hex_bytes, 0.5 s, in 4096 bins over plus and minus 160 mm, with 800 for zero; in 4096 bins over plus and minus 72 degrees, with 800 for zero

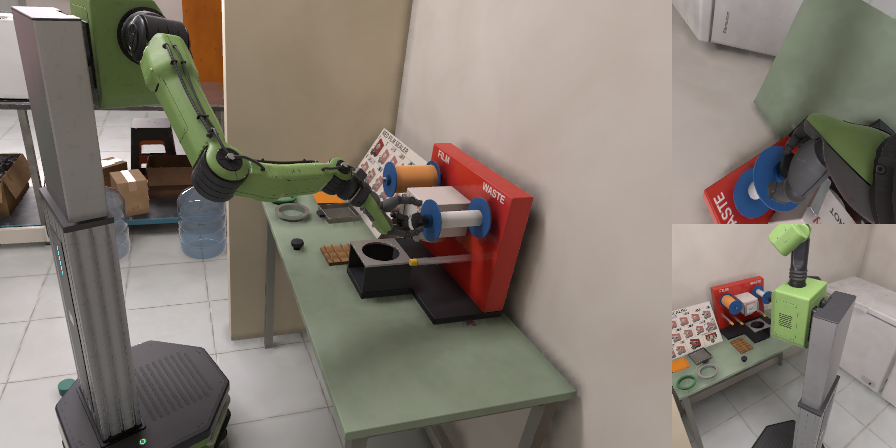R 234 491 1062, 96 -2 26, 13 90 -42, 29, tips 17 17 124, 15 78 125, 6 43 74, -10 40 66. Base. Camera 775, 3 44 90, 100 -8 0

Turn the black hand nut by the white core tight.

64A9137FF7CE7BE81FB0A7ED7EC8007F07EC806800800800800800800800800800
